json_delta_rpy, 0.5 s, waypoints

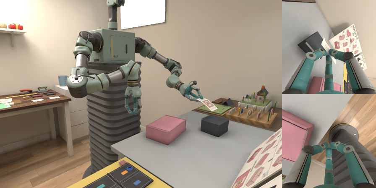R 379 -126 928, 3 2 -100, -100 -9 -4, 5, tips 0 -10 147, 9 5 147, -9 5 147. L 583 240 978, 94 -6 -34, 34 -2 94, 0, tips 0 7 146, 6 -3 146, -4 -3 146. Base. Camera 1034 -722 1236, -69 69 -22, 70 71 1

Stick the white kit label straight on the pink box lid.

{"right": {"position": {"x": 52.5, "y": -4.9, "z": 8.4}, "grip": 0.24, "thumb": {"thumb_x": 0.0, "thumb_y": -15.0, "thumb_z": 0.0}, "index": {"index_x": 13.0, "index_y": 7.0, "index_z": 0.0}, "middle": {"middle_x": -12.0, "middle_y": 7.0, "middle_z": 0.0}}, "left": {"position": {"x": -41.6, "y": -78.2, "z": -5.5}, "rotation": {"roll": 0.1, "pitch": -0.2, "yaw": 0.1}, "grip": 0.23, "thumb": {"thumb_x": 0.0, "thumb_y": -25.6, "thumb_z": -17.7}, "index": {"index_x": -28.8, "index_y": 16.4, "index_z": -26.7}, "middle": {"middle_x": 30.5, "middle_y": 18.2, "middle_z": -29.1}}, "base": {"forward": -0.4, "left": 0.0, "turn_left": 0.0}}
